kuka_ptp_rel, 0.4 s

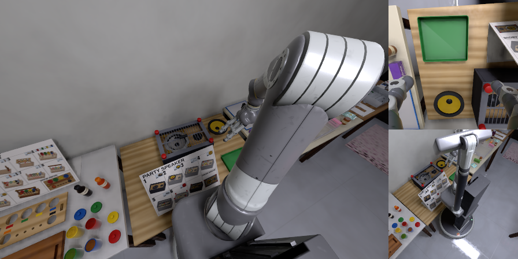R joints 57 13 18 119 -21 57 -141, 397 -288 328, 0 0 -100, 0 100 0, 134, tips 0 -80 176, 30 125 157, 0 77 178, -30 125 157. Torso joints 815. Base. Camera 13 132 940, 61 -21 -77, -32 -95 0

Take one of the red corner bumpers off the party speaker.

PTP_REL {A1 -4.71, A2 -3.66, A3 2.53, A4 4.92, A5 1.34, A6 -1.79, A7 7.08}
GRIP(105.6)
SET_thumb({thumb_x 0.0, thumb_y 8.5, thumb_z 0.5})
SET_middle({middle_x 0.0, middle_y -16.3, middle_z 0.2})
